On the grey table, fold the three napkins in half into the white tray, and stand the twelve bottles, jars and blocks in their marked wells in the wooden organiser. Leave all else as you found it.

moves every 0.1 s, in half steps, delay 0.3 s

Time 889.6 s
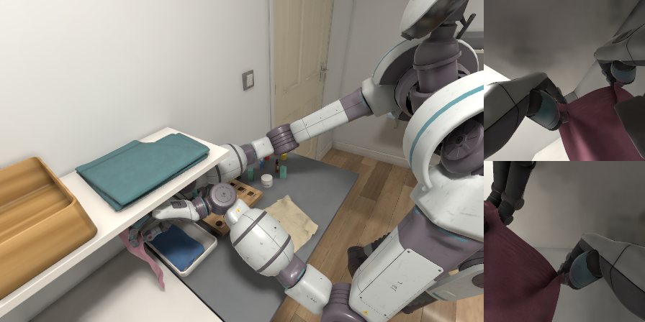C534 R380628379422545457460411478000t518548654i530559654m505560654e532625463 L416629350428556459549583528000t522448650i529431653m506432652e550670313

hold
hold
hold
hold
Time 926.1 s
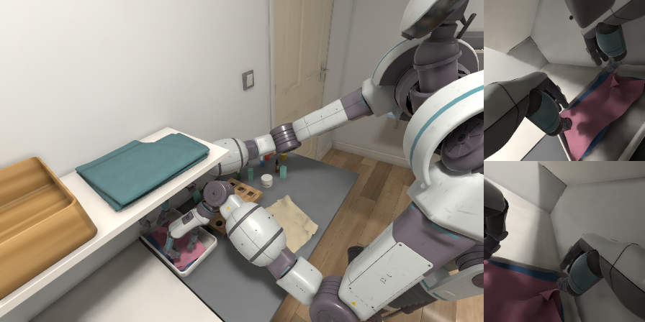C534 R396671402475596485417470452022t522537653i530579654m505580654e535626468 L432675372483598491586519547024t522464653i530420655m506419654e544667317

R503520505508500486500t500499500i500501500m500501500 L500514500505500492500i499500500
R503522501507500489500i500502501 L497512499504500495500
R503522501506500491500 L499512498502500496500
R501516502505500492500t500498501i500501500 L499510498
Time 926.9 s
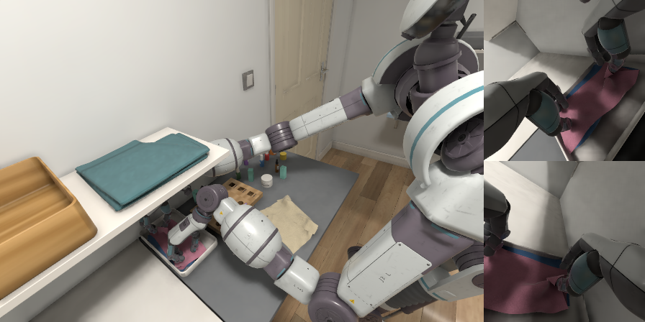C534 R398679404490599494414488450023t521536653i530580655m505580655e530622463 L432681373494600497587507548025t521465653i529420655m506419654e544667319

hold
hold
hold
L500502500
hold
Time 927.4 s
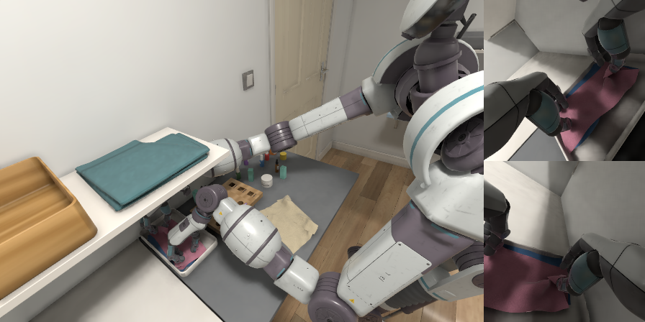C534 R398679404491599494414489450023t521536653i530580654m505580655e530622463 L432681373494600497587506548025t521465653i529420655m506419654e544667319

L500504500
hold
L500504500
hold
L500504500
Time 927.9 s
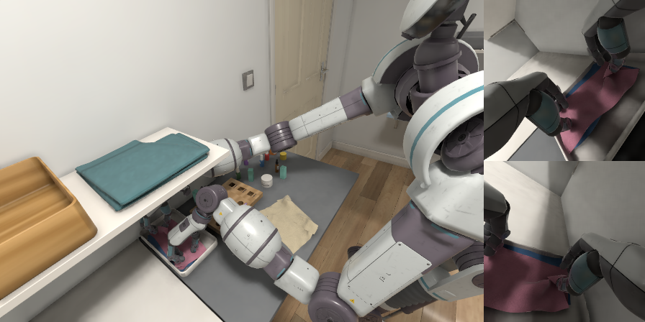C534 R398679404491599494414489450023t521536653i530580654m505580655e530622463 L432681373494600497587506548025t521465653i529420655m506419654e544667319

hold
L500504500
hold
L500504500
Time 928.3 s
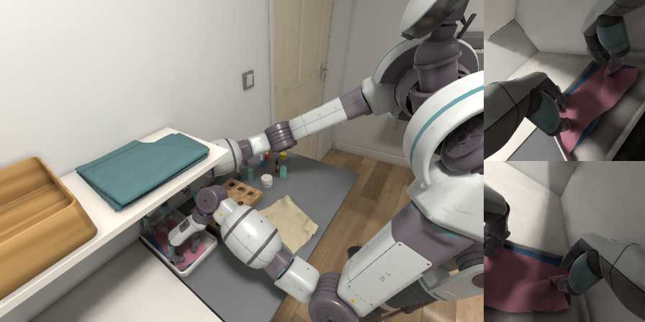C534 R398679404491599494414489450023t521536653i530580654m505580655e530622463 L432682373494600497587506548025t521465653i529420655m506419654e544668319

hold
hold
hold
Rt500503500i500498500m500497500
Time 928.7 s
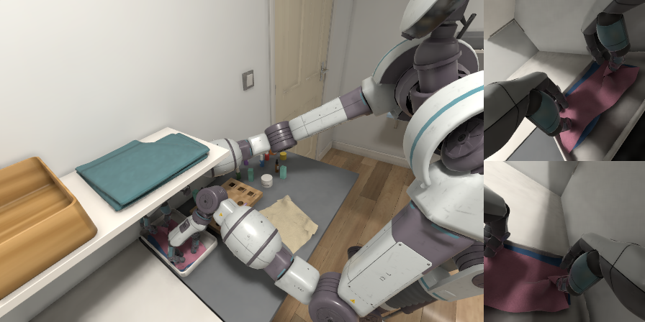C534 R398679404491599494414489450023t521536653i530580654m505580655e530622463 L432683373494600497587506548025t521465653i529420655m506419654e545668319

R501502502i500499500m500499500 L499502498
Rt501508498i500496499m500497499
R504502502t500502500i500498500m500497500 L500502500
Rt500503500i500496500m500495500
R504502502
Rt499503500i500496500m500495500 L500502500
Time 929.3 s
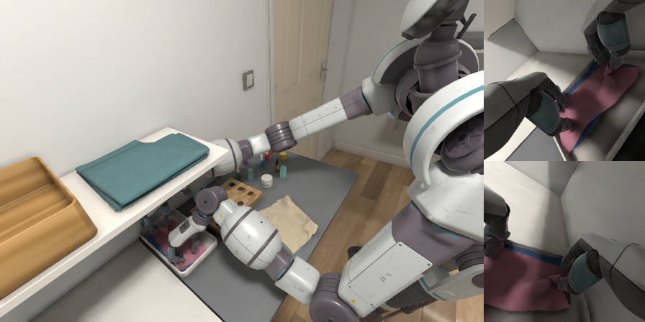C534 R398679404491599494414489450015t522542652i530577654m505578654e530622463 L432683373494600497587506548025t521465653i529420655m506419654e545668319

R502502503t499503500i500496500m500495500
R501500502t500503500i500496500m500495500 L500502500
Rt500504500i500496500m500495500
Rt500504500i500496500m500495500 L500502500
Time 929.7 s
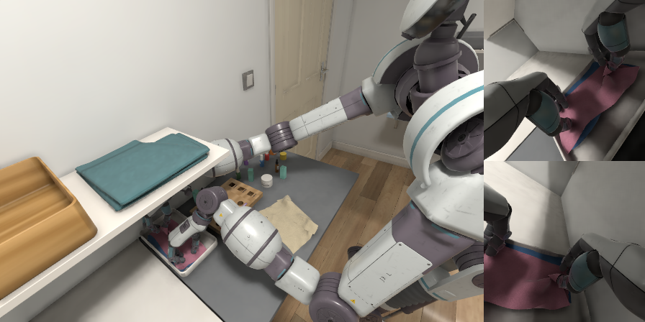C534 R399680404491599494414489450009t521543653i530573654m505572655e531623464 L432683373494600497587506548025t521465653i529420655m506419654e545668319

Rt500504500i500496500m500495500
Rt500504500i500495500m500494500 L500502500
Rt500504500i500495500 L500502500
Rt500505500i500494500
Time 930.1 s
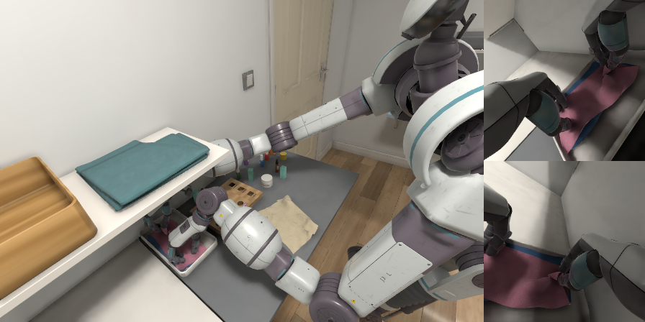C534 R399680405491599494414489450000t521548653i530568654m505566655e531623464 L432684373494600497587506548025t521465653i529420655m506419654e545668319

Rt500507500i500494499 L500502500
Rt501508498i499494498m501497499
Rt501515495i499489496m501495498 L500502500
Rt502521492i499484494m501493496 L500502500
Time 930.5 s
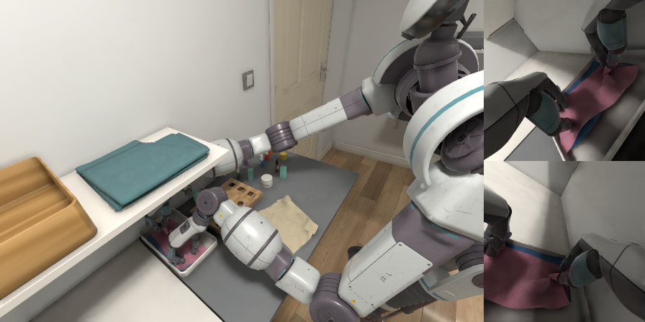C534 R399680405491599494414489450000t521548654i530566656m505562655e531623464 L432684373494600497587506548025t521465653i529420655m506419654e545668319

hold
L500502500
Lt500500501
L500504500
hold
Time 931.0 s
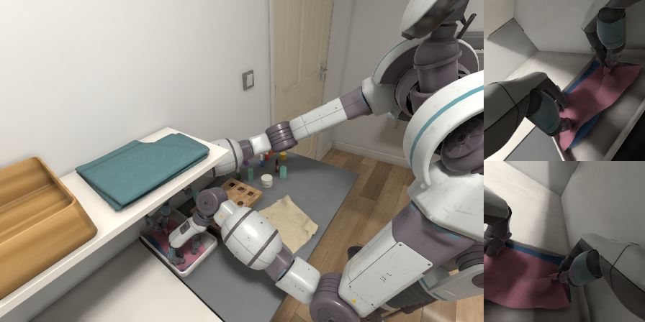C534 R399680405491599494414489450000t522550654i531565656m506559654e531623464 L432684373495600497587506548024t521464654i529420655m506419654e545668319

hold
L499502498
hold
hold
L500504500
hold
Lt500500499
hold
hold
L500502500
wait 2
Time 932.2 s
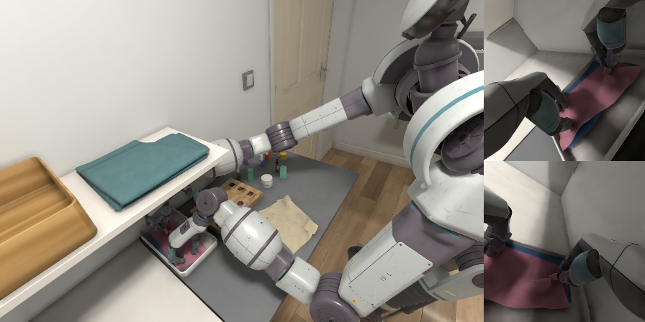C534 R399680405491599494414489450000t522550654i531565656m506559654e531623464 L432684373495600497587506548024t521464653i529420655m506419654e545668319

R497500499501500502500
R493500497504502502500
R490500495504502502500 Lt500500501
R490500495503502505500
R490502495503502505500 L499504498
R490504495503502505500 L500504500
R487500494503502505500 Lt501500500
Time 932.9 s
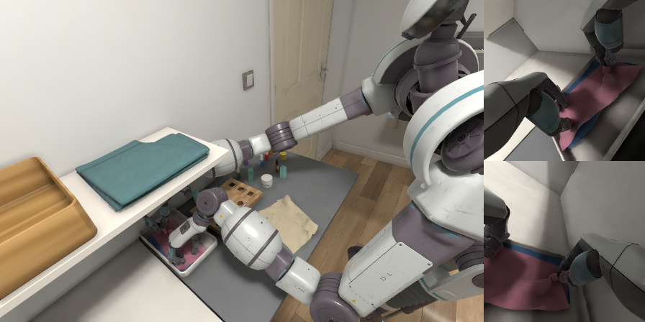C534 R398679404489599496414489450000t522550654i531565656m506559654e530622463 L432684373495600497587506548024t521464653i529420655m506419654e545668319

R489502493503502505500
R489500493505502504500 L499502498
R488502496505502504500
R488500496503502505500
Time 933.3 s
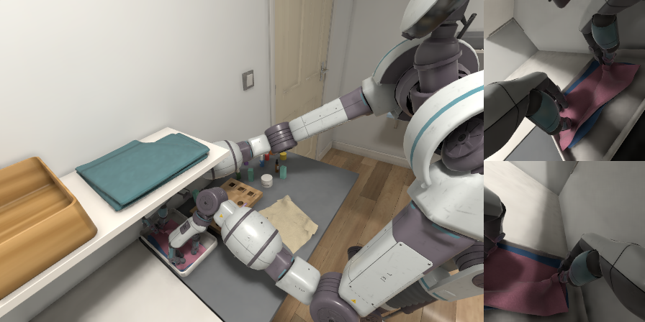C534 R395680403486599498414487451000t522550654i531565656m506559654e529622461 L432684373495600497587506548024t521464653i529420655m506419654e545668319

R491502496502502503500
R492502495502502503500 Lt500501500
R493500497
hold
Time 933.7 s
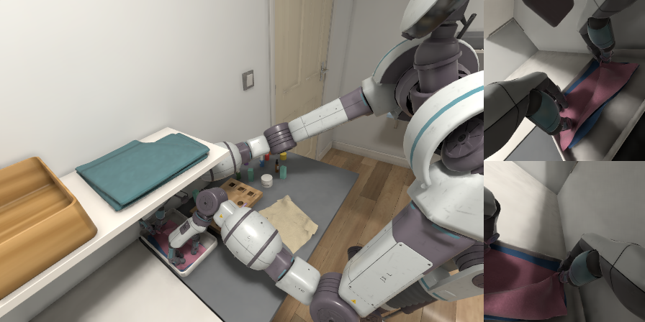C534 R393680402483598501413485452000t522550654i531565656m506559654e528622459 L432684373495600497587506548024t522464653i529420655m506419654e545668319

hold
Lt499500500
hold
hold
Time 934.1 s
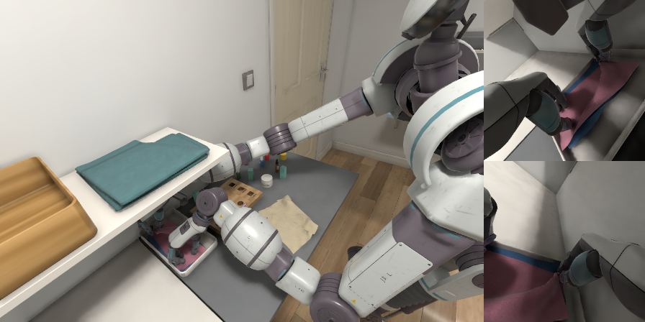C534 R392680402481598502413485453000t522550654i531565656m506559654e528622458 L432684373495600497587506548025t522465653i529420655m506419654e545668319

Rt501516494i498488495m500498498
R499502498t501511497i499492497m500500499
R495504496t500501499i499499499m500506501
R494504494i500500499m500504501
R494504494t500498499i499500498m500507501
R496504498t501495499i499503498m500509500
Rt501490499i499508498m500512500
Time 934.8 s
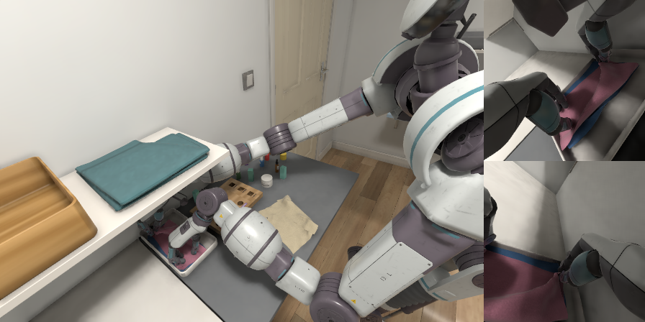C534 R391680401481598502413485453000t521550654i530567656m506563654e528622457 L432684373495600497587506548024t521464653i529420655m506419654e545668319

Rt501489499i500510499m500508500
Rt500495500i500506501m500503500
Ri500501502
Rt500501501
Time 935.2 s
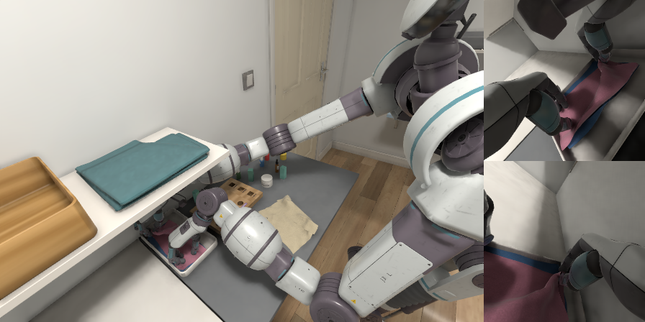C534 R391681401482598502413485453009t522543653i529572653m506574654e527621456 L432684373495600497587506548024t521464653i529420655m506419654e545668319

hold
R499500498i500500499m500501500
R496500498498498501500i500501500
R495500496498498504500t500498500i500503500m500503500
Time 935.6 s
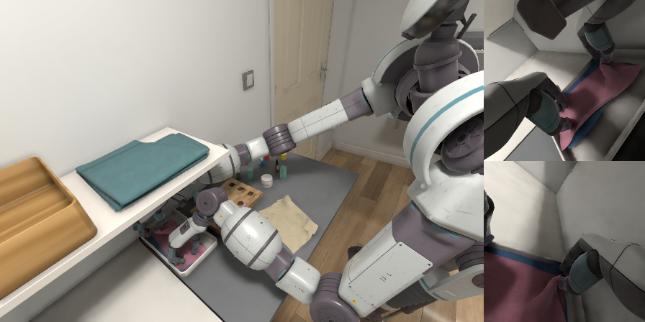C534 R391681401481598502413485453015t522540653i529575655m506575654e527621456 L432684373495600497587506548024t521464653i529420655m506419654e545668319

R494500494498500504500m500502500
R494500494498500504500t500497500i500503500m500502500
R493496493498500504500t500497500i501503500m500502500
R495498491496500505500i501505500m500502500
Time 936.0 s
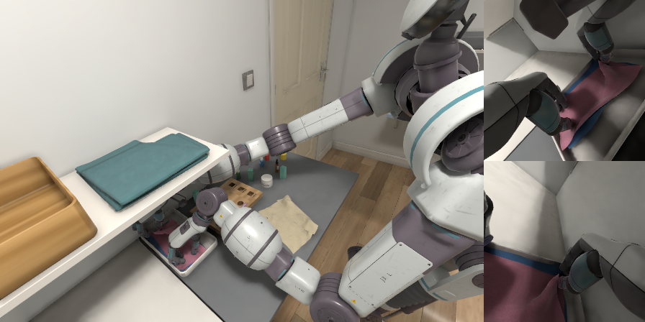C534 R390681400480598501414483452017t522539653i529577655m506577654e527622456 L432684373495600497587506548024t521464653i529420655m506419654e545668319

R494498490497500507500i501505501m500502500e502500503
R495498491497500507500t500499500i500506501
R495496491497500507500i500506501
R496496493497500507500i500506501
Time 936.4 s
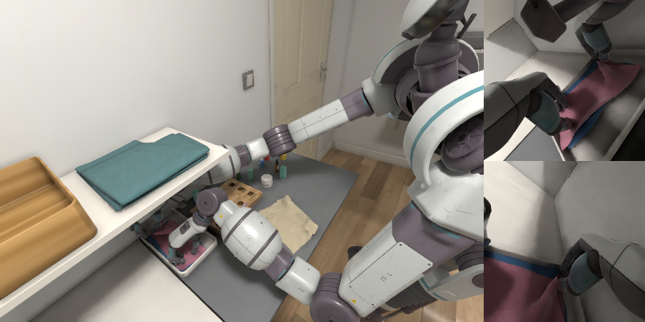C534 R389680398477597499414479453022t521536653i530578654m506580654e528622456 L432684373495600497587506548024t521464653i529420655m506419654e545668319

R497494495497500507500i500499500 Lt500501500
R496492498497500507500t500499500i500498500m500501500
R499496498496500505500
R499498498
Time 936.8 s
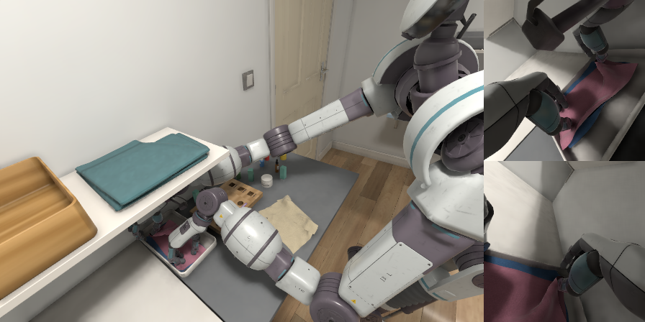C534 R388679397472596497416474453026t521536653i530584655m506581654e528623456 L432684373495600497587506548024t521464653i529420655m506419654e545668319

hold
hold
hold
R500496500498500501500 L500496500499500503500t500502500
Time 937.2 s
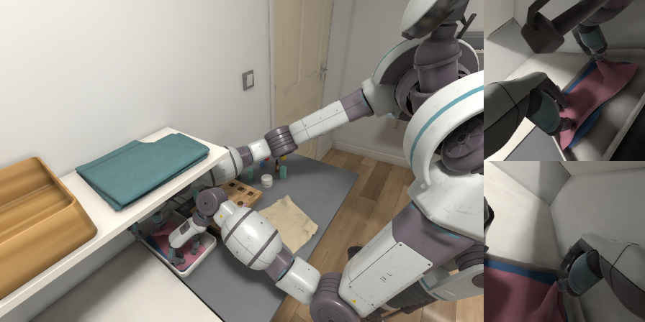C534 R387678396470595495416471454026t521535653i530581655m506581654e529624457 L432684373495600497587506548024t521464653i529420655m506419654e545668319

R503490501496500505500t500499500 L500490500499500506500t500503500i500499500m500499500
R506484501493498507500 L500482500497500507500t500502500
R507484503490498506500i500501500m500501500 L500476500495500508500i500498500
R507480503490498506500 L500472500495500508500m500499500
R508482502491498508500 L500474500495500510500
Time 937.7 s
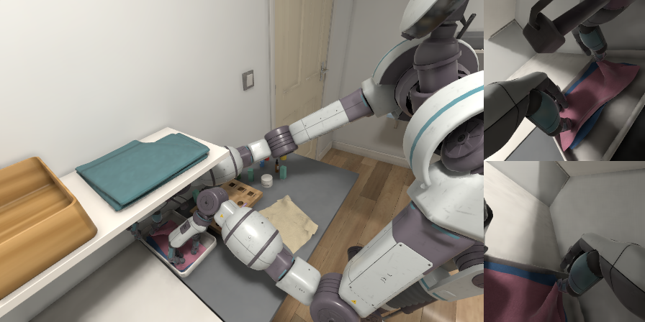C534 R387677396468595493417469454026t521535653i530581655m506582654e530625458 L432683373493600496587508548026t521466653i529420655m506419654e545668319

R508482502493500507500 L499474498494500513500
R510482501493500504500 L501474497492500514500
R513480502495498503500 L500474496492500514500
R512484504495498503500 L500476496492500514500
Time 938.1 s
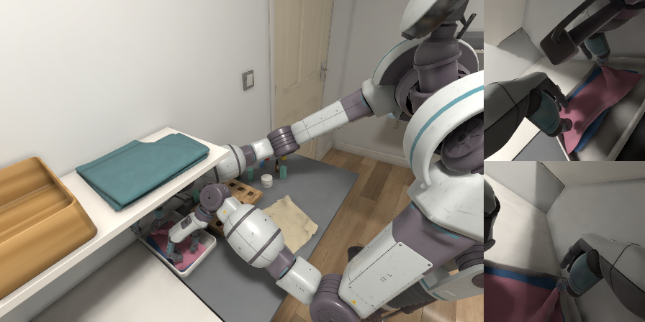C534 R389672396463592486420461456028t521534653i530582655m506582654e534628463 L432677373485599492586516548028t521466653i530418655m506418654e545668318

R512484504495498503500 L501476497491498515500e498498485
R513484502495498503500 L501474494491498515500
R514486503495498503500 L500478493492498514500
R512490504494498501500 L501482494493500511500
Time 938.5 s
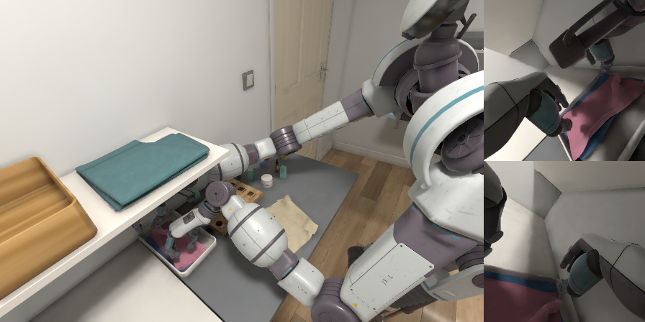C534 R391668397461590482421457457028t521534653i530582655m506582654e536629466 L431672371475596487584528546028t521466653i530418655m506418654e545668315

R509492504 L501486497495500508500
R506494501498500501500 L499490498497500507500
R504498500498500501500 L499496498
hold
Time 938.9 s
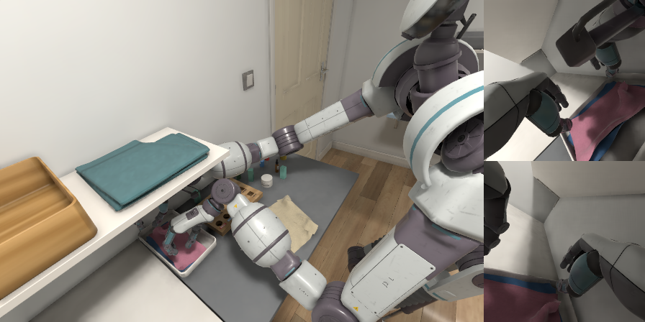C534 R394665397459589478422454457028t521534653i530582655m506582654e539630469 L431667370466592481580539545028t521466653i530418655m506418654e545667313

hold
hold
B499500500
B493500500
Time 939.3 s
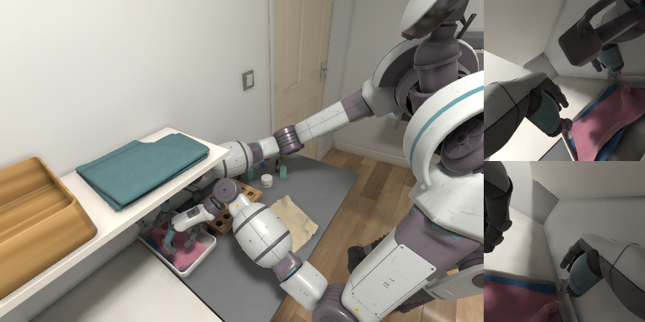C534 R395665397459588478423453458028t521534653i530582655m506582654e539631470 L431666370464591480579541545028t521466653i530418655m506418654e545667312

B483500500
B470500500
L506492499 B458500500
B448500500
B440500500
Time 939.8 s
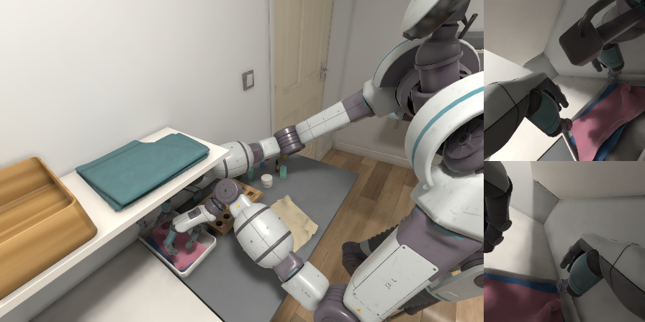C534 R398666396459589477422453458028t521534653i530582655m506582654e545631468 L434667369465591480580540545028t521466653i530418655m506418654e552667311

B435500500
B434500500
B435500500
B437500500
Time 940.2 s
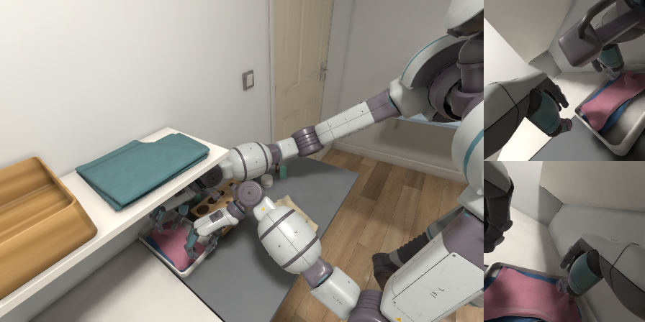C534 R420665390459588478422453458028t521534653i530582655m506582654e569631461 L457666362465591480580541545028t521466653i530418655m506418654e575667304

B443500500
B451500500
B461500500
B473500500
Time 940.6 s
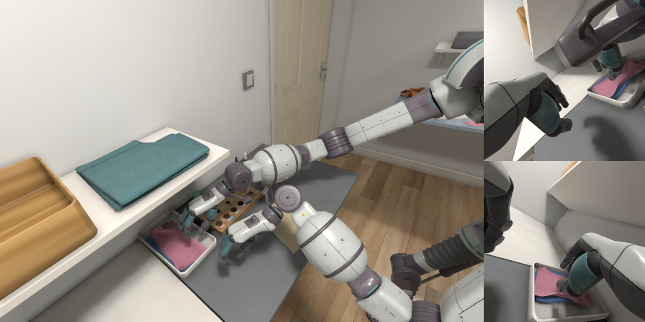C534 R447665382459588478423453458028t521534653i530582655m506582654e594631454 L483665354464591480579541545028t521466653i530418655m506418654e600667296

B486500500
hold
hold
hold
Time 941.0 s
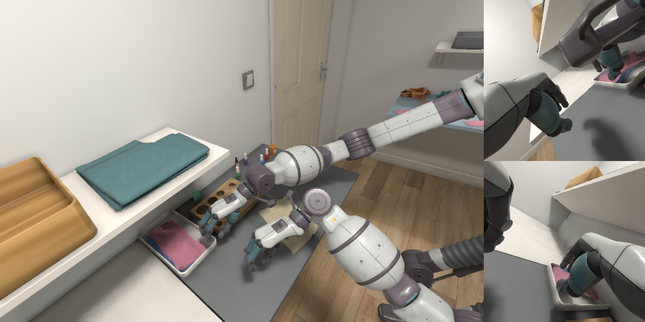C534 R462664378458588478423453458028t521534653i530582655m506582654e607631450 L498665350464591480579541545028t521466653i530418655m506418654e613667293

hold
hold
hold
hold
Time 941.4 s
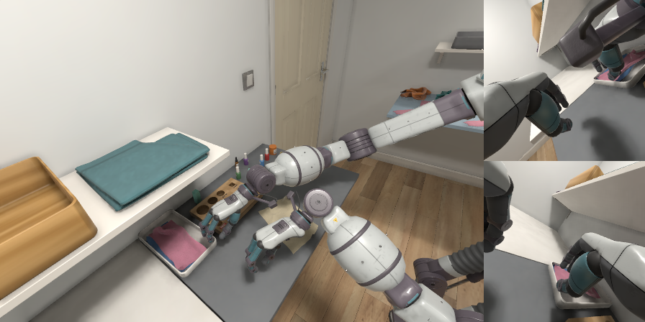C534 R461665378459588478422453458028t521534653i530582655m506582654e606631450 L497666350464591480580541545028t521466653i530418655m506418654e612667293

hold
hold
hold
R511500510501500497500t500499500 L508500505502500499500i500499500m500499500
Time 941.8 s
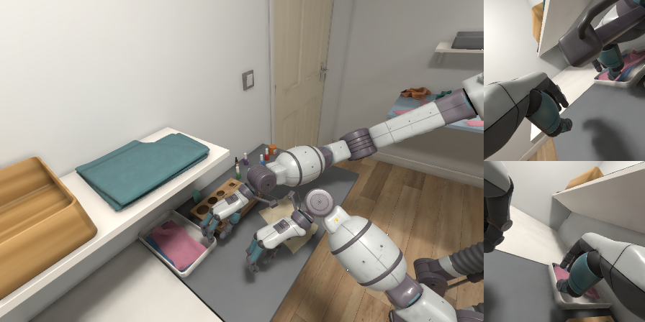C534 R462665378459588478423453458028t521534653i530582655m506582654e606631450 L498666350464591480579541545028t521466653i530418655m506418654e612667293

R522500520501500494500t500498500i500501500m500501500 L514500510502502496500t500502500i500498500m500498500
R531500530503500493500i500502500m500502500 L519500516503502493500
R538500535504498491500 L524500520505502492500
R544504541504498488500t500498500i500502500m500502500 L529502524506502491500t500502500i500498500m500498500
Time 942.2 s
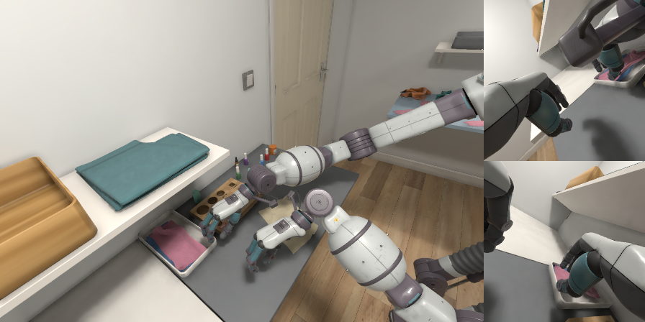C534 R463665379460589478422454457028t521534653i530582655m506583654e608631452 L499666351465592481580540545029t521466653i530417655m506417654e613668293

R547504542504500488500 L530502526508504490500
R548506543504500488500t500497500i500503500m500503500 L531504528508504490500t500503500i500498500m500497500
R546506544503498486500t500499500i500501500m500501500 L533506527505504490500t500501500m500499500
R546506544503498486500t501497500i500503500m500503500 L534506528505502490500t500503500i500497500m500498500e508504516
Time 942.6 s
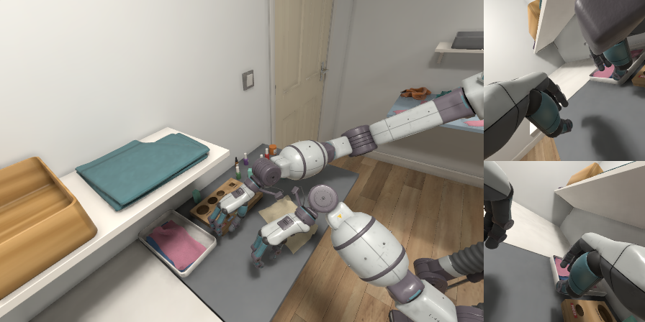C534 R471665387466592481419461456033t521531653i530585655m506585654e613631461 L504666356470594485583533545033t521469653i530415655m506415654e615669297

R545506543504498488500t501499500i500501500m500501500 L532506529506502491500t501501500i500499500
R547508542504500488500t500497500i500503500m500503500 L532508529508504490500t501503500i500497500m500497500
R548508543503500486500t500499500i500501500m500501500 L533508531505504490500t500502500i500499500m500499500
R549510545503500486500t500497500i500502500m500502500 L536508532506502491500t500503500i500498500m500498500
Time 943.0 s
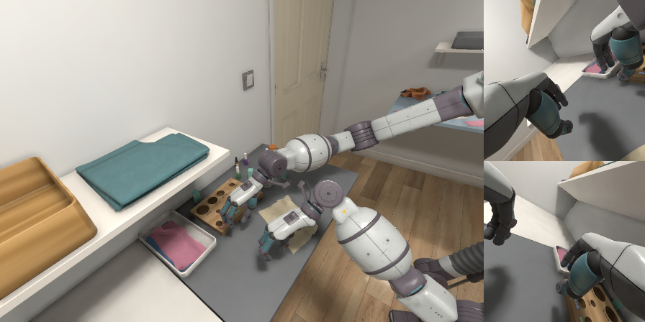C534 R482667396474595483416469454038t521529653i530587655m506588654e619630470 L511667362476597491586525545038t521471653i530412655m506413654e618670300

R551512544503498486500t500498500e529486543 L539512537506502491500
R553516545504498488500t500497500i500502500m500502500 L543516539505502492500t500502500i500498500m500498500
R551516544504500488500t500499500m500501500 L541516540505502492500
R550522542503500486500t500498500i500502500m500502500 L540520539505502492500t500502500i500498500m500498500e522506520
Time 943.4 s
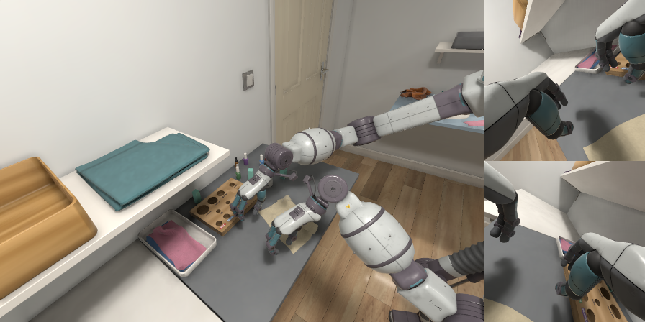C534 R492669406482597486414478454042t521527653i530589655m506590655e626629479 L519669369482598496588518544043t521474653i530410655m506410654e622672305

R547522542503500486500 L538522535505502492500m500499500e520506513
R542526538504498488500t500498500i500502500m500502500 L533528531506502491500t500502500i500498500m500498500
R536530532504498488500 L530532529506502491500m500499500
R530532526504500488500 L521534522506502494500
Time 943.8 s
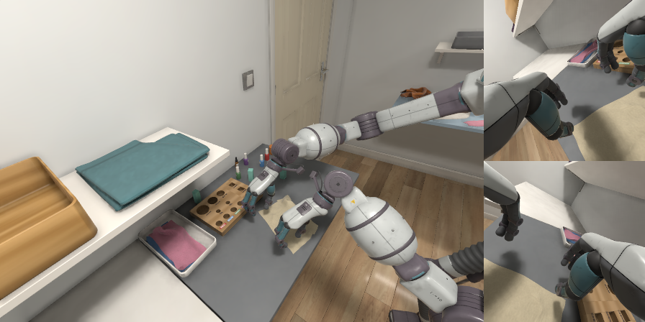C534 R504673415491599489413487453046t521525653i530592655m506592655e633627486 L528673377487599500590512543047t521476653i530408655m506408655e626674310

R522534520504500491500 L515534517504502495500
R515534512 L511532510502500496500
R510530508502500496500 L506528506502500496500
R505518504 L502516503
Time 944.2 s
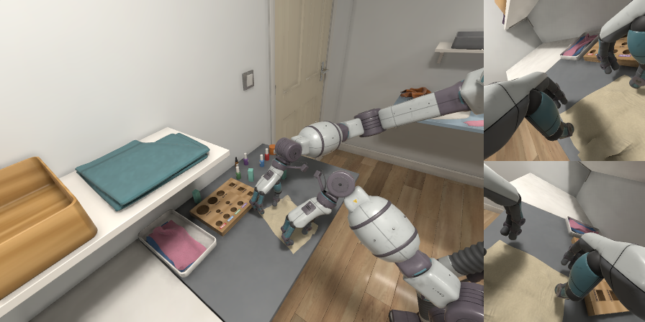C534 R511678421498600491412494452049t521524653i530593655m506593655e636627489 L533679383492600504591506542050t521477653i530407655m506407655e630675312

L500506500
hold
hold
hold
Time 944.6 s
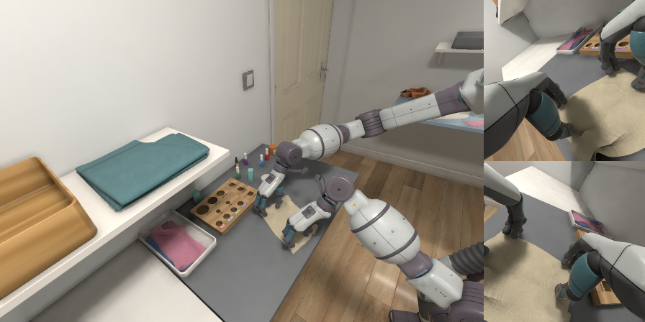C534 R513684423501600493412498452049t521523653i530593655m506593655e637628489 L535685384495600505591503542050t521477653i530407655m506407655e633676312

L500502500
R500502500
L500504500
hold
L500504500
